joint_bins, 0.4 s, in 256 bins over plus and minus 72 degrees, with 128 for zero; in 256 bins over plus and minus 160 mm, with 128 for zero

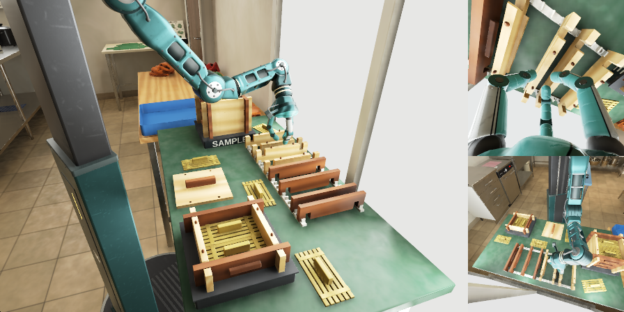R joints 16 32 70 -41 -105 -90, 502 -197 90, 0 0 -100, 44 90 0, 25, tips 0 -27 152, 15 9 152, -15 9 152. Torso joints 780. Base. Camera -263 -769 562, 58 64 -50, 73 -68 -2

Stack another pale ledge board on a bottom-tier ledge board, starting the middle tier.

128 127 126 129 131 131 43 128 128 128 128 128 128 128 128 128 128 128 128 128
